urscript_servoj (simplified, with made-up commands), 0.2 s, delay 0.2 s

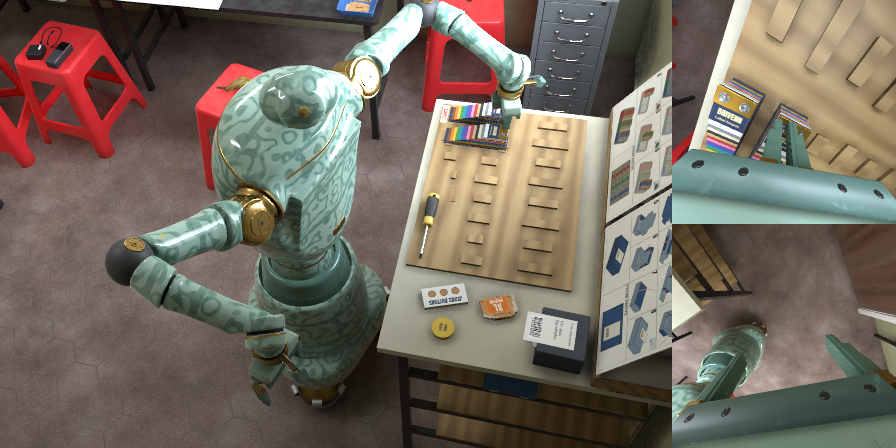R joints 36 126 -32 124 140 -84 36, 317 -474 228, 0 0 -100, 0 -100 0, 110. L joints 46 90 -47 104 115 -93 -105, 397 513 77, 0 0 -100, 55 -84 0, 7. Torso joints 258. Base. Camera 871 -901 1701, -36 45 -82, 85 51 -9
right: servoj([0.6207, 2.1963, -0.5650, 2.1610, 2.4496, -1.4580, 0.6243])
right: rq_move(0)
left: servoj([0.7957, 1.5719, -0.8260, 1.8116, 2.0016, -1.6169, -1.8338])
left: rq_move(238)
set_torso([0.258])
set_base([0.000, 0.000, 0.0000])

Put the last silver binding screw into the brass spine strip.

right: servoj([0.6195, 2.1961, -0.5634, 2.1609, 2.4498, -1.4582, 0.6251])
left: servoj([0.7774, 1.5658, -0.8051, 1.8153, 1.9974, -1.6228, -2.7350])
left: rq_move(255)
set_base([0.000, 0.000, -0.0004])
